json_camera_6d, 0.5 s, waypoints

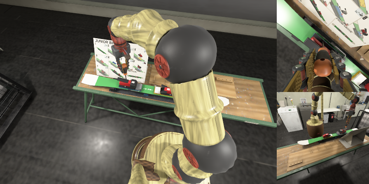R -92 -158 780, 0 48 88, 85 -47 25, 31. Base. Camera 867, 0 -46 -89
{"arm": {"position": [-0.092, -0.158, 0.780], "rotation": [-0.530, -0.745, 0.404, 0.848, -0.468, 0.249], "gripper": 0.031}, "base": [0.000, 0.000, 0.000]}

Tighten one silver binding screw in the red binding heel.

{"arm": {"position": [-0.090, -0.157, 0.782], "rotation": [0.574, -0.718, 0.393, 0.819, 0.511, -0.262], "gripper": 0.022}, "base": [0.000, 0.000, 0.000]}
